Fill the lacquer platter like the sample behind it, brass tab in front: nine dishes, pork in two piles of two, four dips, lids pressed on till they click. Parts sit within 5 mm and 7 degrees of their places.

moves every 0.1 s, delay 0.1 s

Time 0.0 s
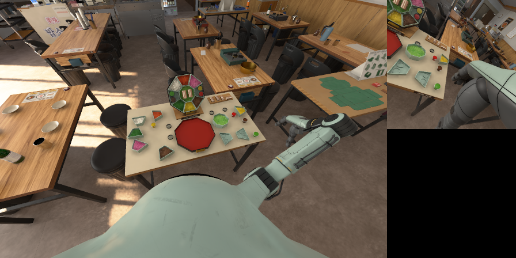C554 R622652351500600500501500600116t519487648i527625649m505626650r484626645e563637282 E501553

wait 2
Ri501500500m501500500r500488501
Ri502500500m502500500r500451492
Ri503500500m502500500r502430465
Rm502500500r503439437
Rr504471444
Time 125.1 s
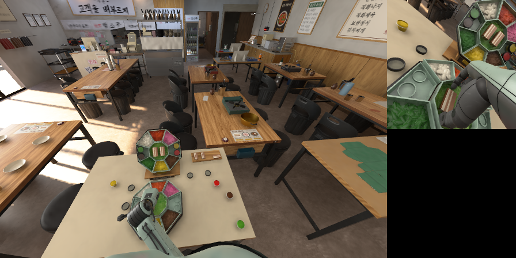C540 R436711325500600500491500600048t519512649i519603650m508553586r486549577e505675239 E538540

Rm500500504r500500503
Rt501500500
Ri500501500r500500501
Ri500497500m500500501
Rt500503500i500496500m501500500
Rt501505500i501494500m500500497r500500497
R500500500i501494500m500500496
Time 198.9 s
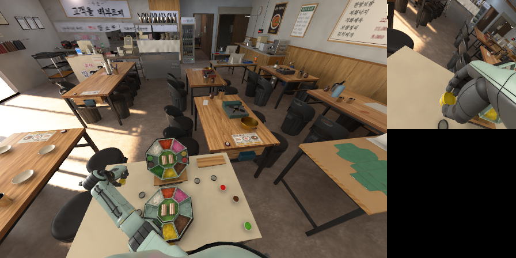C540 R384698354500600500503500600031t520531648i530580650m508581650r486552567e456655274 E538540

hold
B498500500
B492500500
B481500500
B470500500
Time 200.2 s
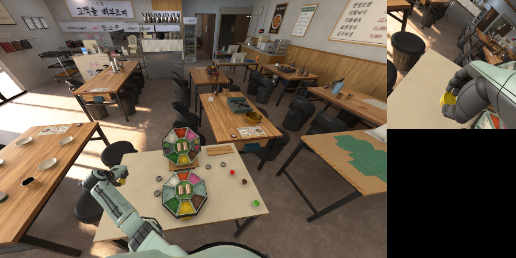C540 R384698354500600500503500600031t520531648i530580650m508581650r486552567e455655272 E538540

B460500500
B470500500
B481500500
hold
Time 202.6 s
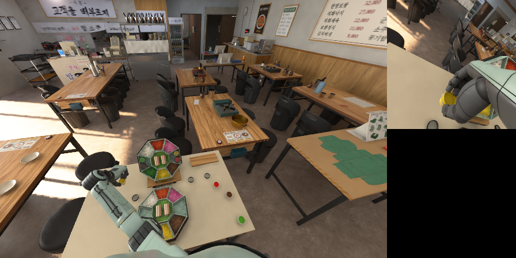C540 R384698354500600500503500600031t520531648i530580650m508581650r486552567e457655275 E538540

R509500499500503500500
R518501496500505500500
R528502493500508500500
R538503492500512500500
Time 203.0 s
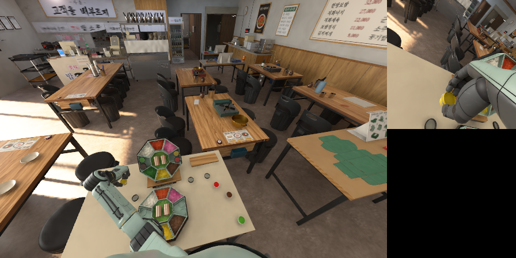C540 R389698353499600500508500600031t520531648i530580650m508581650r486552567e461659272 E538540

R547505491500515500500
R552506490500516499500
R554507489499517499500
R554508488499517499500
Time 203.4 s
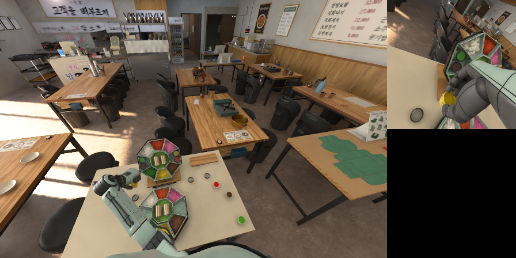C540 R413701348499600500534500594031t520531648i530580650m508581650r486552567e472666266 E538540

R554510489500517499500
R554511489500517499500
R554512489499517499500
R554513489499517499500
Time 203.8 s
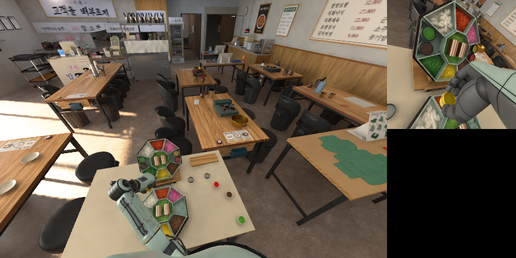C540 R433705344499600500554500584031t520531648i530580650m508581650r486552567e484671259 E538540

R554514490500516499500t500506499i500497499m500496498
R553514490500516499500
R553515489499517499500
R551516489499516499500
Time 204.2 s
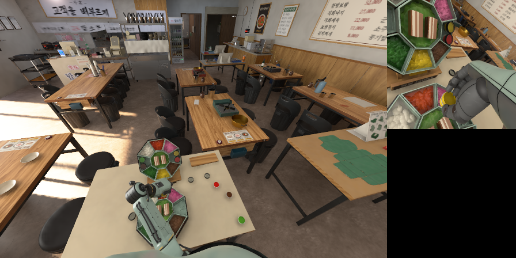C540 R460711339499600500575501566031t520530648i531579649m508580649r486552567e495674251 E538540

R545515491500514499500
R537512493500512499500
R526509494500509499500
R516506496500505499500
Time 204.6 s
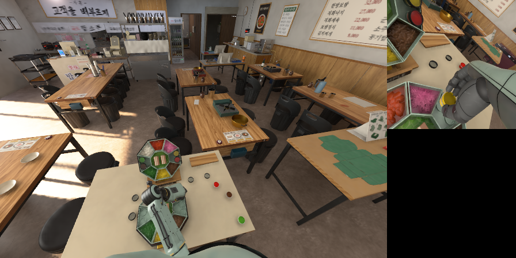C540 R475716336499600500585501553031t520530648i531579649m508580649r486552567e500675246 E538540

R509503498500503499500
R504501500
hold
hold
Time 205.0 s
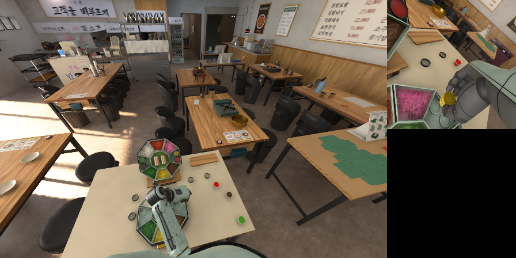C540 R479718335499600500587500549031t520530648i531579649m508580649r486552567e501675245 E538540

R500500500
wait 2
R498508500
R496515500500500499500
R497518501
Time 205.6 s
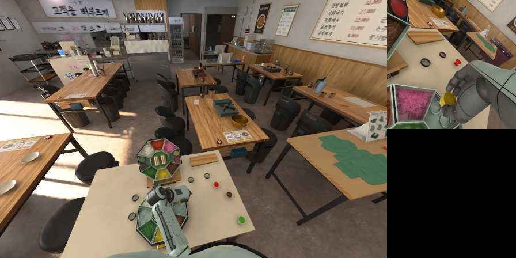C540 R478720335500600500587500550031t520530648i531579649m508580649r486552567e501675245 E538540

R499518500
R500517500
R501516500
R500514500
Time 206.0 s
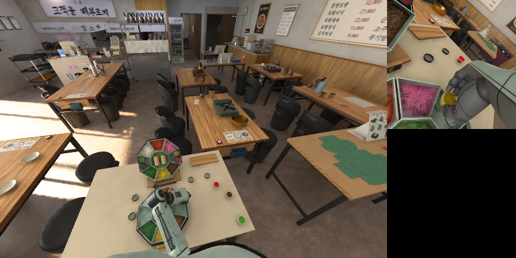C540 R478728335501600500587499550031t520530648i531579649m508580649r486552567e501675245 E538540

R500511499
R500507500
R500504500t501505500i500498500m500498500
Rt500502500i500499500m500499500
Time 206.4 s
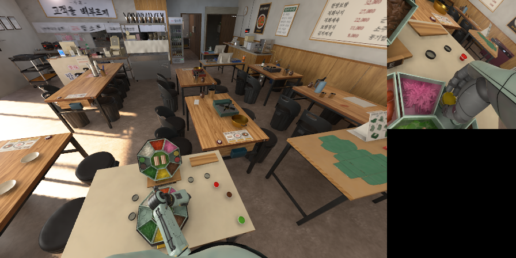C540 R478733335501600500587499550031t520530648i531579649m508580649r486552567e501675245 E538540

Rt500499500i500501500m500501500
R500501500
Rt500499500i500501500
Rt500499500i500501500m500501500
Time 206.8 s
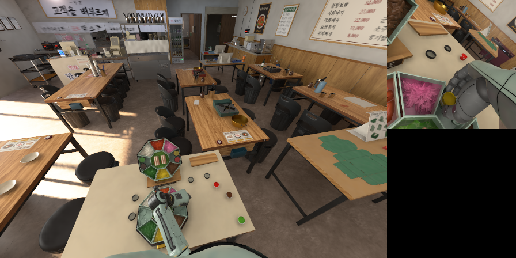C540 R478733335501600500587500550034t519529648i531580650m508581649r486552567e501675245 E538540

Rt500497500i500503500m500503500
Rt500495500i500506500m500507500r500499504
Ri500506500m500506500r500498506
Rt500498500i500505500r500499507
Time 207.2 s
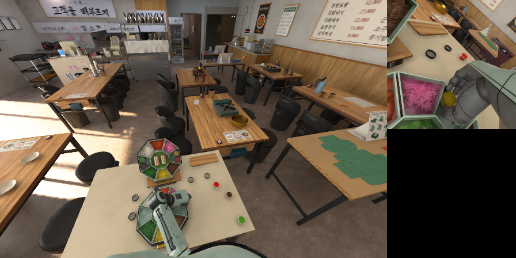C540 R478733335501600500587499550044t519524649i531586650m508588649r486550572e501675245 E538540

Rr500499507
Rr500499506
Rr500499505
Rr500499503
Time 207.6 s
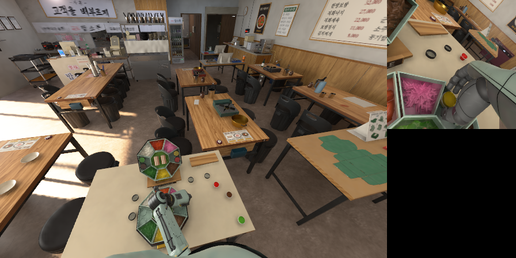C540 R478733335501600500587499550046t519524649i531588650m508588649r486549578e501675245 E538540

hold
hold
R500495500
R500490500
R500484500
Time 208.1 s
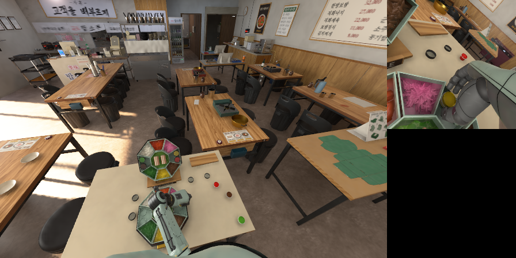C540 R478731335500600500587499550046t519524649i531588650m508588649r486548580e501675245 E538540

R501481500500499500500t500498500i500502500m500502500
R505482502500494500500t500495500i500505500m500505500
R511486505499489500500
R517490508499483500500
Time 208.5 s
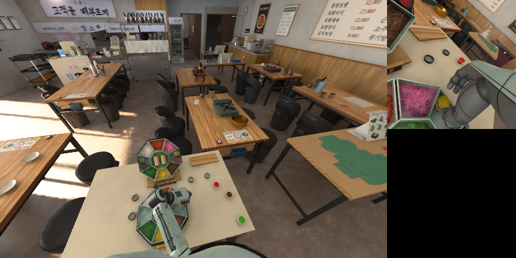C540 R479724336500600500584500555052t519521649i531591650m508592649r486548580e503675243 E538540

R521493511500479500500
R523494512501476500500
R524494512501475500500
R523495511501476500500
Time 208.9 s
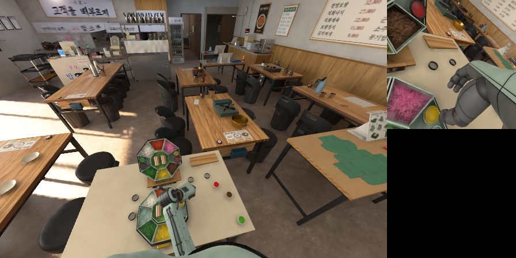C540 R488721341500600499561501579055t519519649i531593650m508593649r486548580e507675235 E538540

R522496511501478500500
R520497511501479500500
R519498510501480500500
R519498509501481500500
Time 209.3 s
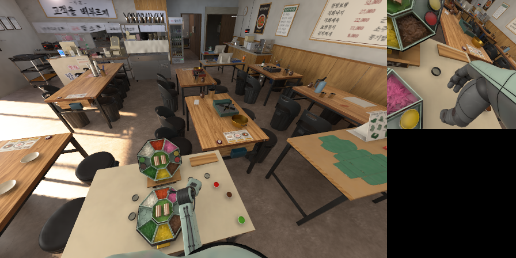C540 R499719346500600499528501596055t519519649i531593650m508593649r486548580e506675232 E538540

R519497509501481500500
R518497510501481500500
R518498510500481500500
R519499510500481500500
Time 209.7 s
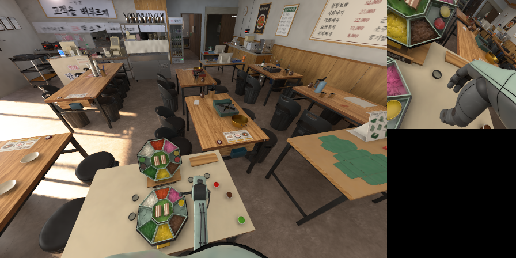C540 R506718350500600500502500600055t519519649i531593650m508593649r486548580e505675236 E538540

R520499510500480500500
R521498511500479499500
R522498512500477499500
R524499512500475500500
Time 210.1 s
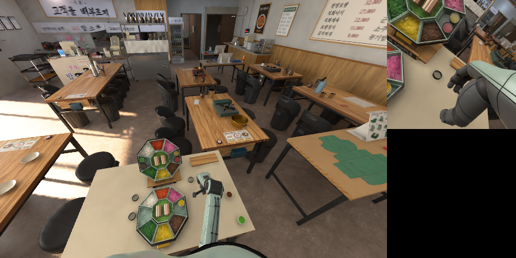C540 R516717355501600500466500594055t519519649i531593650m508593649r486548580e508675247 E538540

R525499513500474500500
R526499514500473500500
R527500514499473500500
R527500514499473500500
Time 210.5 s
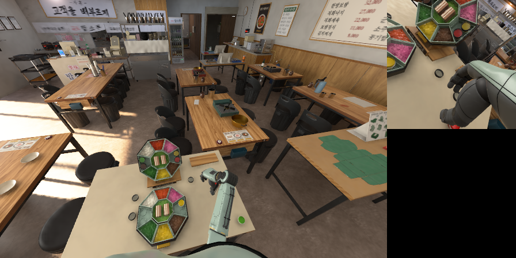C540 R525717360500600500435500576055t519519649i531593650m508593649r486548580e517671264 E538540

R526500514500473500500
R524500512500475500500
R520501510500480500500
R514501508500486499500
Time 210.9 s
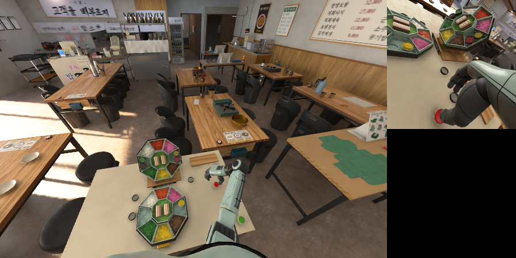C540 R536717366500600500411500545055t519519649i531593650m508593649r486548580e528663281 E538540

R509500505500490499500
R504499502
hold
R500500500500500500500
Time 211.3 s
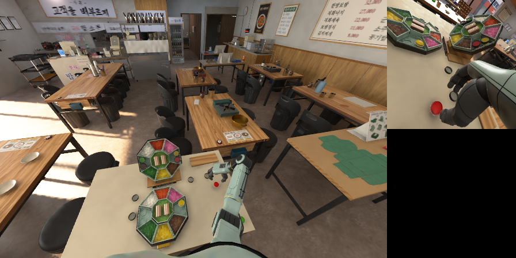C540 R540718368500600500406500534055t519519649i531593650m508593649r486548580e530660286 E538540

hold
hold
R502507501499500500500
R504516501
R504522500
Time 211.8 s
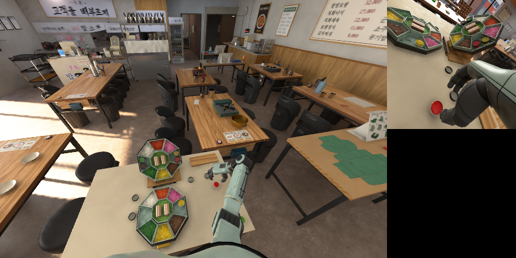C540 R540720368500600499406500534055t519519649i531593650m508593649r486548580e531659287 E538540

R502524499
R500523499
R500521500t500503500i500499500m500499500
R500518500t500507500i500495500m500495500
